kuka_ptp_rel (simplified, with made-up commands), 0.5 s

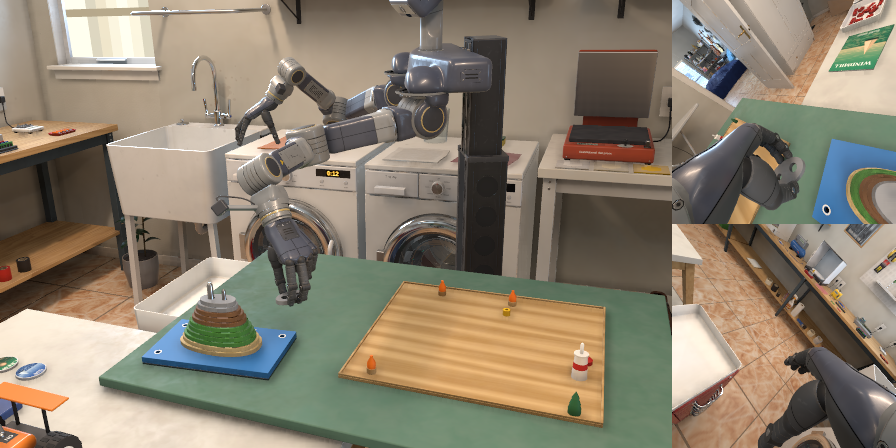R joints 39 75 -59 100 49 -98 43, 540 -174 243, 0 0 -100, 100 0 0, 96, tips 15 -12 123, 21 106 124, 4 106 125, -13 107 122, -28 104 102. L joints 24 82 82 47 -110 -70 58, 389 704 131, -1 -1 -100, 56 -83 0, 30, tips 15 -21 124, 24 -66 126, 7 -67 125, -10 -42 57, -22 -41 51. Torso joints 560. Base. Camera 283 1827 657, 1 -94 -33, -100 0 -3

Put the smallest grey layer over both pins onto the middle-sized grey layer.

R: PTP_REL {A1 -0.04, A2 0.09, A3 0.08, A4 -0.01, A5 0.06, A6 -0.08, A7 0.01}
L: PTP_REL {A1 -3.15, A2 7.79, A3 4.85, A4 -3.13, A5 6.46, A6 10.89, A7 -31.81}
L: GRIP(15.4)
L: SET_little({little_x -0.6, little_y -1.7, little_z -0.3})
